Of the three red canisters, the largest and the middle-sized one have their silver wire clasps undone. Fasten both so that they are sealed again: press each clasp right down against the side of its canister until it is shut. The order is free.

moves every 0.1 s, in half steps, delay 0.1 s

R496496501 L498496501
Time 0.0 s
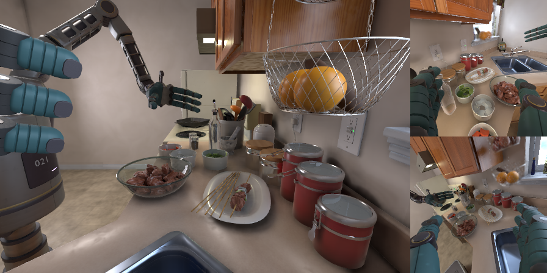C514 R445492309562525575568530433202t500381732i537616735m500616735r463616735e331390294 L466518479560523424422500438202t500620732i537383734m500383734r463383734e362398546

Lt500487506i500507503m500507503r500507503
L497498503t500440517i500522509m500522509r500522509
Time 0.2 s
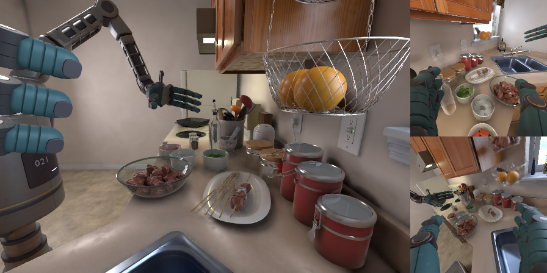C514 R445492309562525575568530433202t500381732i537616735m500616735r463616735e331390294 L466518479560523424422500438202t500617733i537385735m500385735r463385735e362398546

R499496503 L497498503t500389511i500571516m500571516r500571516
Lt500354483i500586512m500586512r500586512
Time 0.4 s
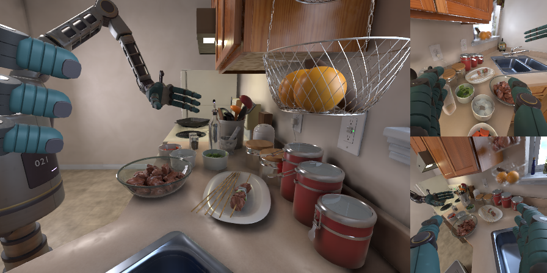C514 R445492309562525575568530433202t500381732i537616735m500616735r463616735e331390294 L466518479560523424422500438128t500567748i537411745m500411745r463411745e362398546

Lt500372462i500578502m500578502r500578502
Li500541498m500541498r500541498
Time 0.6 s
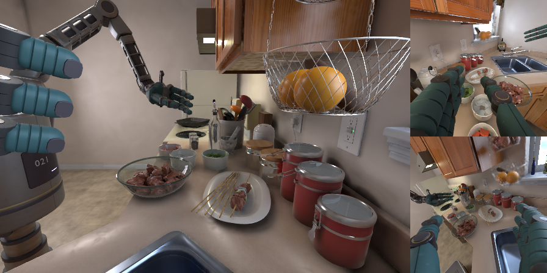C514 R445492309562525575568530433202t500381732i537616735m500616735r463616735e331390294 L466518479560523424421500438000t500482736i537469751m500462752r463469751e362398546

Lt500459474i500512499m500508500r500512499
Lt500476484i500502499m500520497r500502499
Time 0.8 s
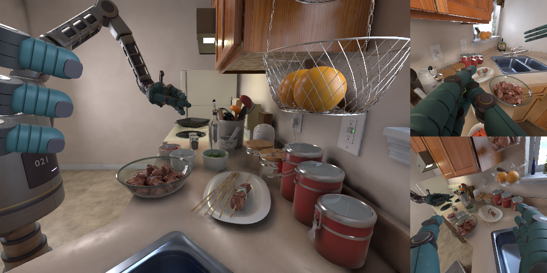C514 R445492309562525575568530433202t500381732i537616735m500616735r463616735e331390294 L466518479560523424422500438000t500470731i537483749m500450753r463483749e362398546

Lt500488490i500514485m500540484r500514485
Lt500513500i500508459m500545456r500508459
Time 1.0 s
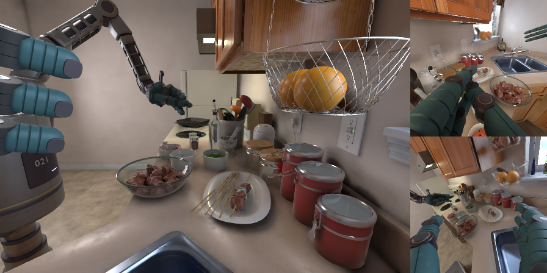C514 R445492309562525575568530433202t500381732i537616735m500616735r463616735e331390294 L466518479560523424422500438000t500470730i537490745m500453751r463490745e362398546

Lt500524499i500494435m500531432r500494435
Lt500533502i500484447m500525433r500484447
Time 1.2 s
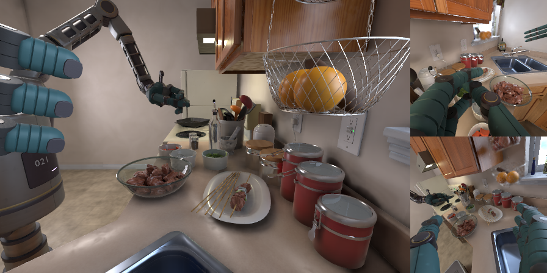C514 R445492309562525575568530433202t500381732i537616735m500616735r463616735e331390294 L466518479560523424422500438000t500469720i537497705m500452733r463497705e362398546

Lt500531509i500486469m500531442r500486469
Lt500514504i500493490m500515468r500493490
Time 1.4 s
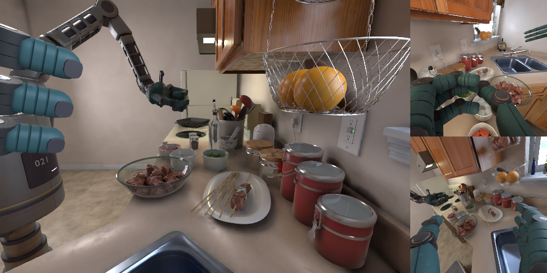C514 R445492309562525575568530433202t500381732i537616735m500616735r463616735e331390294 L466518479560523424422500438000t500495729i537485678m500479682r463485678e362398546

Lt500508501i500497496m500500492r500497496
Lt500505501m500499498
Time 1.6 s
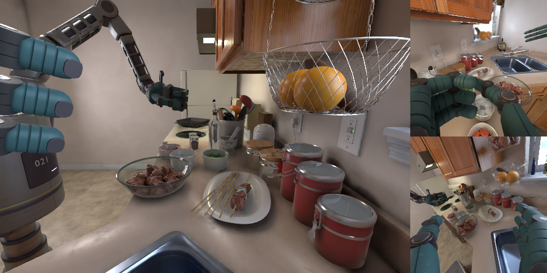C514 R445492309562525575568530433202t500381732i537616735m500616735r463616735e331390294 L466518479560523424422500438000t500498728i537483674m500479676r463483674e362398546

L505500490t500505504i500499499m500501498r500499499
L513502473t500501502
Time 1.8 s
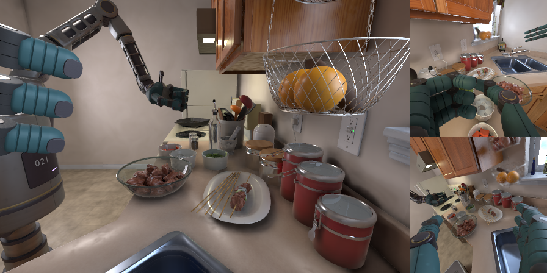C514 R445492309562525575568530433202t500381732i537616735m500616735r463616735e331390294 L466518478560523424422500438000t500502730i537483674m500479675r463483674e363398546

L527508449t500499501m500502499
L537512430501500504500
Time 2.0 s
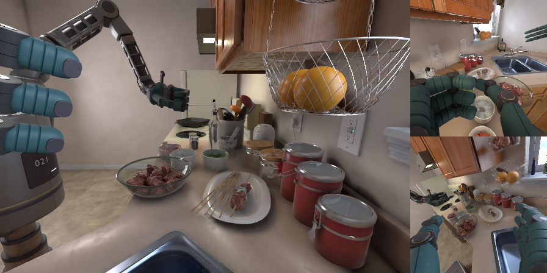C514 R445492309562525575568530433202t500381732i537616735m500616735r463616735e331390294 L468519475560523424422500438000t500502731i537482674m500480674r463482674e364399545

L542518415506498510500
L542528410511496522500
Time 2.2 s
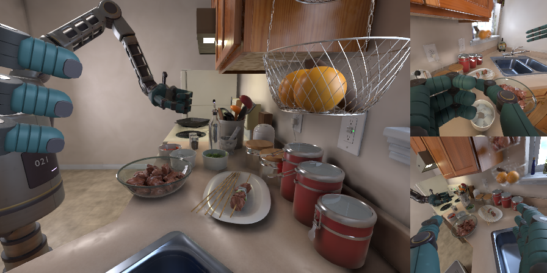C514 R445492309562525575568530433202t500381732i537616735m500616735r463616735e331390294 L474522465559526424421498438000t500501731i537482674m500481674r463482674e370401542

R496496500 L536534411514494531500
L532534418516492535500t500499501m500501499
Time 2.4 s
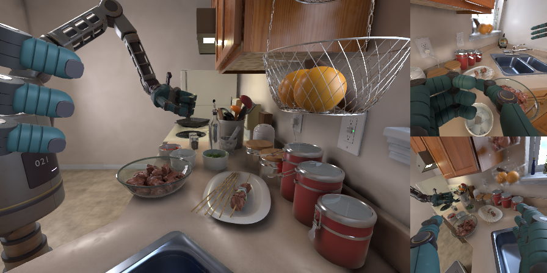C514 R445492309562525575568530433202t500381732i537616735m500616735r463616735e331390294 L477525458558532425422494438000t500501731i537482674m500481674r463482674e372400540

R496496501 L529532426516492537500
L524530430515490537500
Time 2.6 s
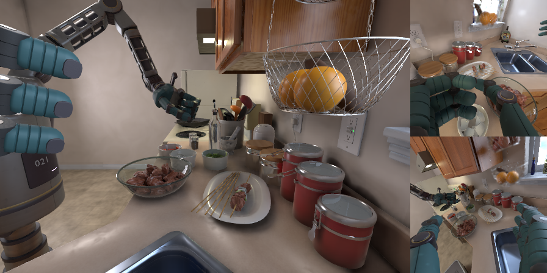C514 R445492309562525575568530433202t500381732i537616735m500616735r463616735e331390294 L480529450555543428425487436000t500501732i537482674m500482673r463482674e375398534

L523526433513488538500
L524522435512486536500
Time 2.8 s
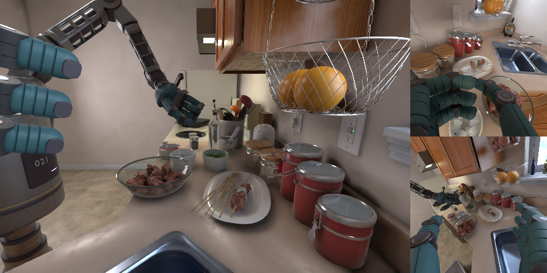C514 R445492309562525574568530433202t500381732i537616735m500616735r463616735e331390294 L484534441549555432430478432000t500500732i537482674m500482673r463482674e380396524

L528518433509482535500
L532516429508478531500
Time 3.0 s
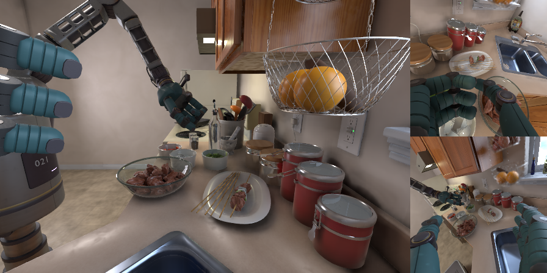C514 R445492309562525574568530433202t500381732i537616735m500616735r463616735e331390294 L487537434545563436438471427000t500500732i537482674m500482673r463482674e383395517

L538512427507474528500
L542508427505470524500
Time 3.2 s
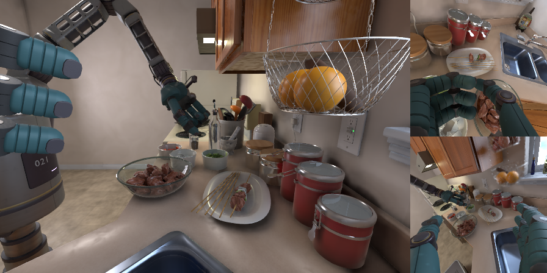C514 R445492309562525574568530433202t500381732i537616735m500616735r463616735e331390294 L491539426543569441448466422000t500500732i537482674m500482673r463482674e387394507

L548504430503466518500
L554502434504464511500
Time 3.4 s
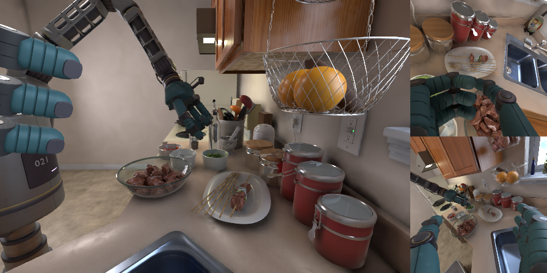C514 R445492309562525574568530433202t500381732i537616735m500616735r463616735e331389294 L496540419544573447460463416000t500500732i537482674m500482673r463482674e390393497

L553498445506466504500
L541498458507470502500e530530488
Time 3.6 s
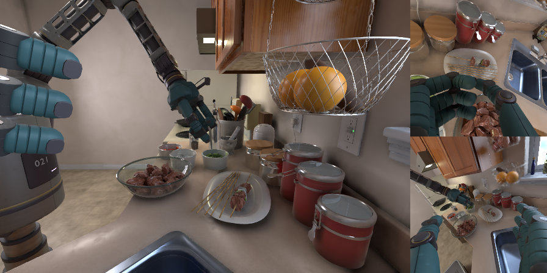C514 R445492309562525574568530433202t500381732i537616735m500616735r463616735e331389294 L502541412548575454471463411000t500500732i537482674m500482673r463482674e393394490

L537496468506474500500e531542520
L547490471505476496500e536546516
